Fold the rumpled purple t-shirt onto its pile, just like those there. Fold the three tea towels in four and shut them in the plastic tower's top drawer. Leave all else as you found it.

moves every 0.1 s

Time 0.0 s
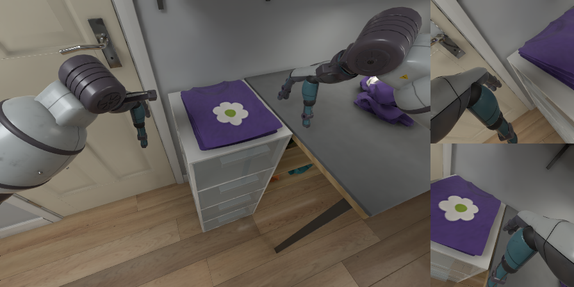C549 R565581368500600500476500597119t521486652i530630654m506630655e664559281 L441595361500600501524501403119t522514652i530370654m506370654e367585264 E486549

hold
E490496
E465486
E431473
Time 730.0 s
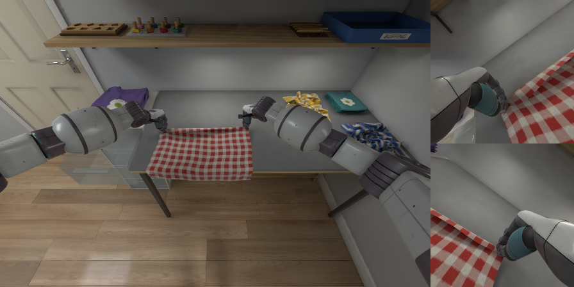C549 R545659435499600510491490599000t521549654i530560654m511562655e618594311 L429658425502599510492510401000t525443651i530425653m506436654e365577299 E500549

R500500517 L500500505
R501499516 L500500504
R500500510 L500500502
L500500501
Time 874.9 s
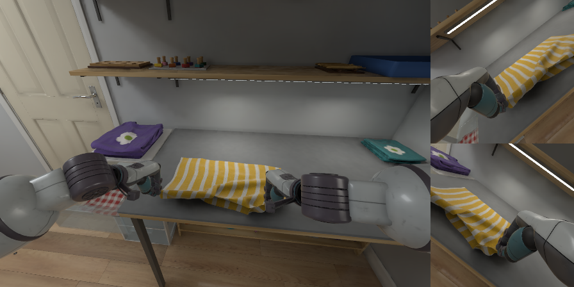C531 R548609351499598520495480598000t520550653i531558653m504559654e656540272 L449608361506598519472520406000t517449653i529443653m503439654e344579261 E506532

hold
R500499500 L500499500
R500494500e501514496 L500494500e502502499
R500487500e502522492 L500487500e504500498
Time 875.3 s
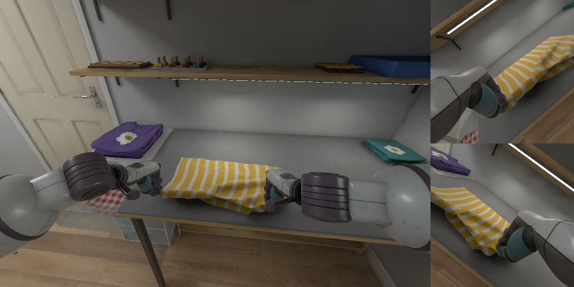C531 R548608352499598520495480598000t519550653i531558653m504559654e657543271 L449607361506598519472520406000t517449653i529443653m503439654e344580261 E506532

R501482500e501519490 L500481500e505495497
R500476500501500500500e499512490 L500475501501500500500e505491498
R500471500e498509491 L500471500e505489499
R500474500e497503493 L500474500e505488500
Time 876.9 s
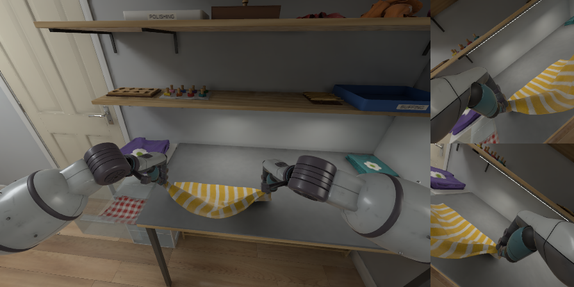C531 R549611368499598521495479598000t519550653i531558653m504559654e651583273 L451611377506598520472521406000t517449653i529443653m503439654e353597272 E506532

R500503499499500500500e492512492 L500503499499500501500e505500496
Re496510497
R500500501
hold
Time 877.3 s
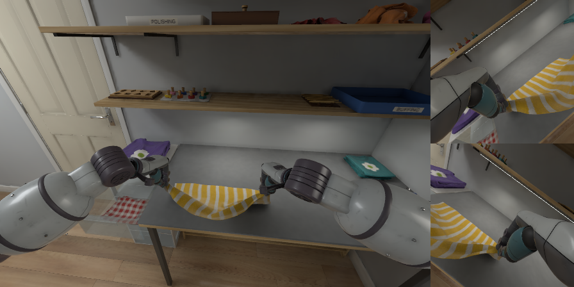C531 R550615369499598519495481598000t519550653i531558653m504559654e649589273 L451614378505598519471520406000t517449653i529443653m503439654e355599272 E506532

hold
hold
E496511
E488535
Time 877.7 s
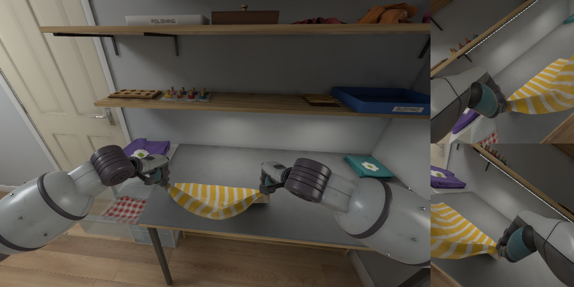C532 R549615369499598520495480598000t519550653i531558653m504559654e649589273 L450614378505598519472520406000t517449653i529443653m503439654e355599272 E506532

E480559
E477568
E482554
hold
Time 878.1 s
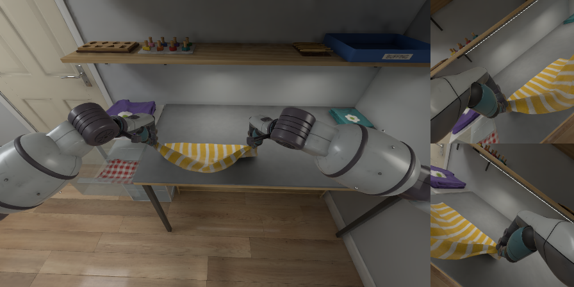C546 R538611376497598520487480597000t519550653i531558653m504559654e645585288 L438610377504598520479520404000t517449653i529443653m503439654e352595263 E501546

hold
hold
hold
hold
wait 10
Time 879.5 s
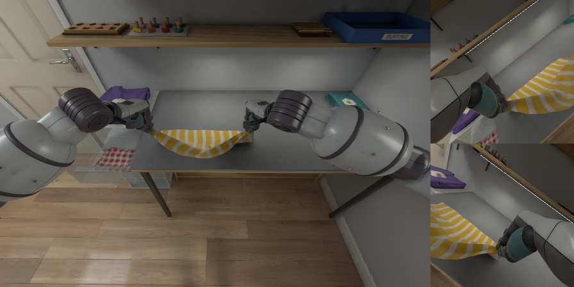C548 R536610377497598520486480597000t519550653i531558653m504559654e644584291 L436609376503598520481520404000t517449653i529443653m503439654e351595262 E500549

R503489497501498500500 L497489498501501499500
R507479495502496500500 L494479497502503499500
R509473494503495501500 L493474496503504499500
R510476493502495501500 L493476495502503499500
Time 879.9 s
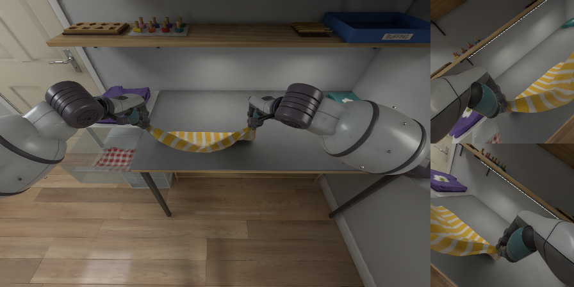C549 R538603376496597522481477596000t519550653i531558653m504559654e648580289 L434602376505597522478523405000t517449653i529443653m503439654e349590260 E500549

R510476494503495501500 L493475496502503499500
R509476495503495501500 L493475497502504499500
R509475495502495501500 L493475496503504499500
R509475494502495500500e513480489 L493475496503504499500
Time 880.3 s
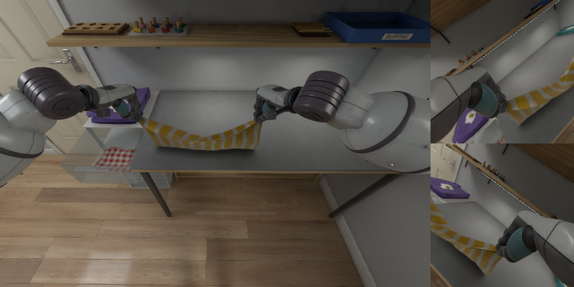C549 R542593373493596526475473593000t519550653i531558653m504559654e654574284 L432592374507596525473526407000t517449653i529443653m503439654e344584257 E500549

R507476493502495500500e512481490 L495475494502504499500
R505476492501495501500 L497476493501504499500
R505477492500496501500 L498477493500504499500
R505476493500496500500 L498476493500504500500
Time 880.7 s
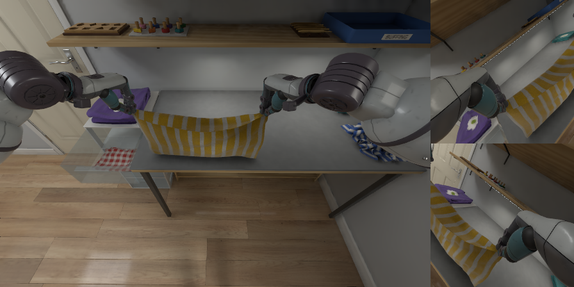C548 R544583370491596527468471590000t519550653i531558653m504559654e658567281 L430582371510596527468529410000t517449653i529443653m503439654e341577255 E500549

R505477493500496500500 L498477492500504500500
R504477492500496500500 L498477492500504499500
R504477491500496501500 L498476492501504499500
R504477491501496501500 L498478492501504500500
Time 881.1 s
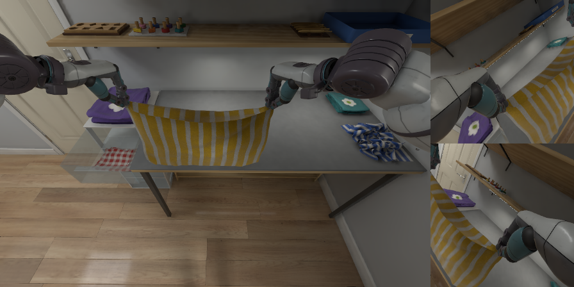C549 R546573367489596527463471588000t519550653i531558653m503559654e661562278 L430571368512596527463530412000t517449653i529443653m503439654e339571254 E500549

R503486488500497500500 L499486488500503500500
R502495484500497500500 L499494484500502500500
R501498482 L499498482500502500500
R500500480500498500500 L499500481500502500500
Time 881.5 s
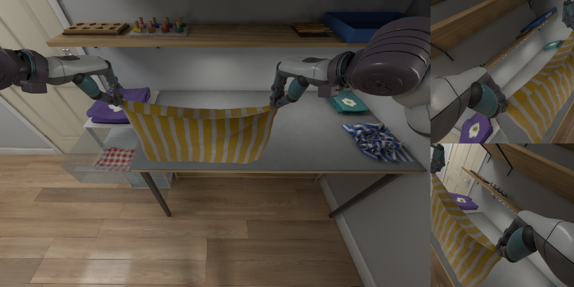C549 R547569361487595527460470586000t519550653i531558653m503559654e664558273 L429568361513595527459530414000t517449653i529443653m503439654e336565248 E500549

R500507480 L498507480
R500514482 L498514481
R500511489 L500511488
R500505496 L501504496
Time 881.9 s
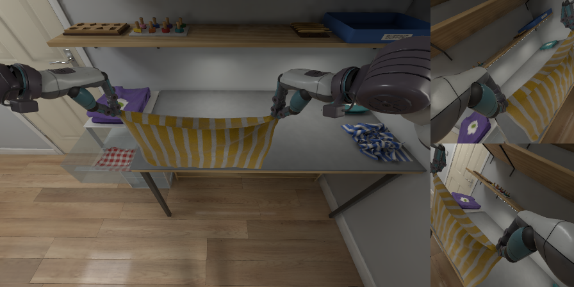C548 R547572354487595527459470586000t519550653i531558653m503559654e666557268 L429572355513595527458530414000t517449653i529443653m503439654e332554239 E500549

hold
L499501502
hold
hold
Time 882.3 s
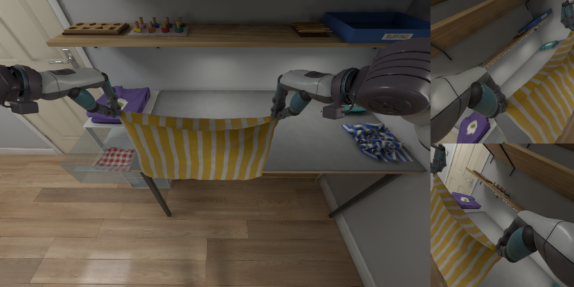C549 R547573354487595527459470586000t519550653i531558653m503559654e666557267 L429572354513596527458530414000t517449653i529443653m503439654e332553238 E500549

R501499499 L500499499
R501499499 L500499499
hold
hold
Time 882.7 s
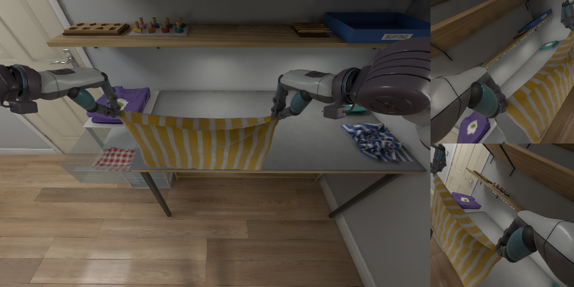C548 R547573353487595527459470586000t519550653i531558653m503559654e666557267 L429572354513595527458530414000t517449653i529443653m503439654e332553238 E500549

L500500500
hold
hold
hold
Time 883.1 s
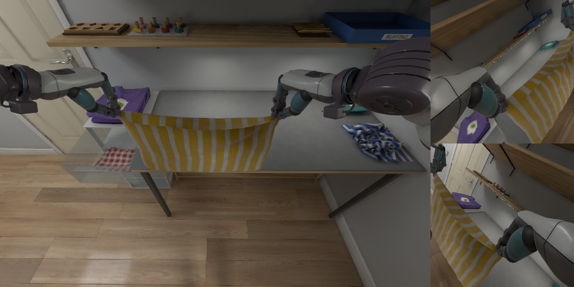C548 R547573353487595527459470586000t519550653i531558653m503559654e666557267 L429572354513595527458530414000t517449653i529443653m503439654e332553238 E500549

hold
hold
hold
hold
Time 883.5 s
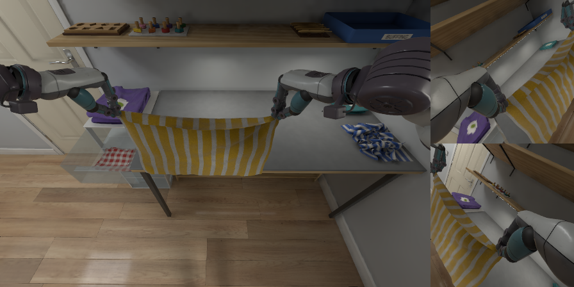C548 R547573353487595527459470586000t519550653i531558653m503560654e666557267 L429572354513595527458530414000t517449653i529443653m503439654e332553238 E500549

hold
hold
hold
hold
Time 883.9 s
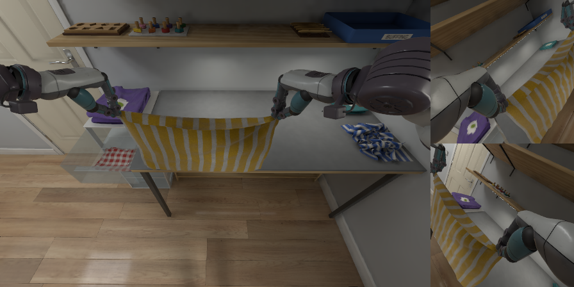C548 R547573353487595527459470586000t519550653i531558653m503560654e666557267 L429572354513595527458530414000t517449653i529443653m503439654e332553238 E500549

hold
hold
hold
hold
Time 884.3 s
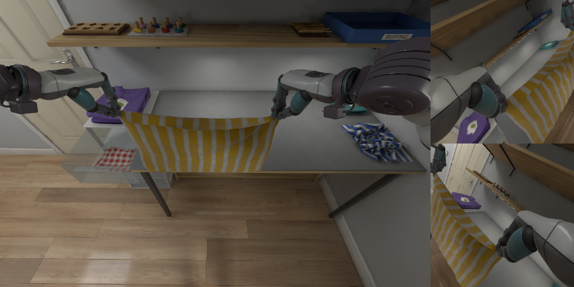C548 R547573353487595527459470586000t519550653i531558653m503560654e666557267 L429572354513595527458530414000t517449653i529443653m503439654e332553238 E500549

hold
hold
hold
hold
